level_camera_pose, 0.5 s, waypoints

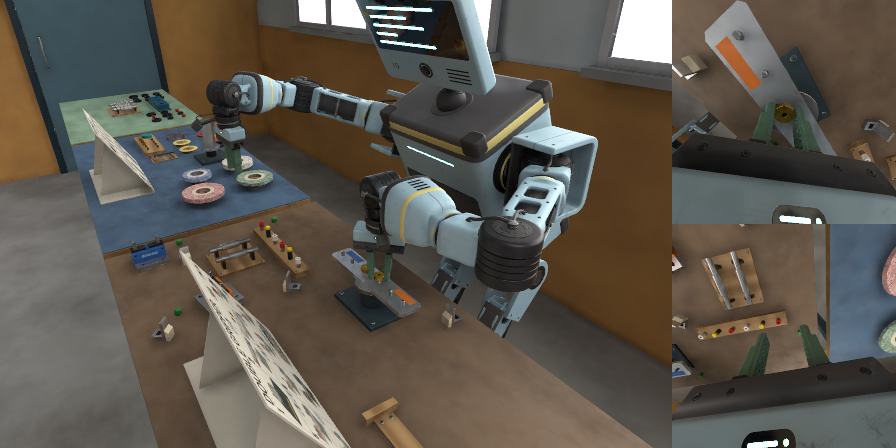R -308 471 1266, 0 100 1, -54 -1 84, 44. L 78 599 885, -1 100 0, -97 -1 26, 25. Base. Camera 701, -2 47 88, 100 3 0
R423618567500600501446499584044 L519650471499600500403499526025 B500500500

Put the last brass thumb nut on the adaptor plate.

L520651471499600500444499583000
